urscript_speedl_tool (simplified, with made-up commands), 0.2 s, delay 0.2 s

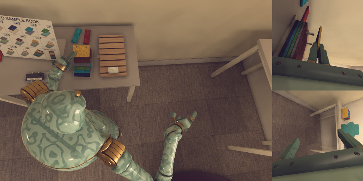R 406 897 90, 65 53 54, 51 -84 20, 110. L -357 1019 549, 54 0 84, -1 -100 0, 6. Base. Camera 1102, 10 96 26, 100 -10 0

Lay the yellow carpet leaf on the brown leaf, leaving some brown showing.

right: speedl(in_tool([0.000, 0.000, 0.000, 0.00, 0.00, 0.00]), a=5)
right: rq_move(0)
left: speedl(in_tool([0.000, -0.029, -0.002, -0.02, 0.00, 0.04]), a=5)
left: rq_move(254)
set_base([0.000, 0.000, 0.00])
